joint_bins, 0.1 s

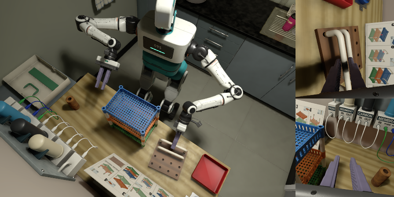R joints 97 61 -85 141 -137 78 77, 509 -188 271, 86 10 -50, 11 -99 0, 28. L joints 35 65 -43 118 -145 66 144, 558 338 79, 71 6 -71, 70 5 71, 20. Torso joints 346. Base. Camera 862 312 1163, -42 -22 -88, -48 88 1

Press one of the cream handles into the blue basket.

128 128 128 128 128 128 128 56 129 136 132 137 139 128 123 0 128 128 128 128
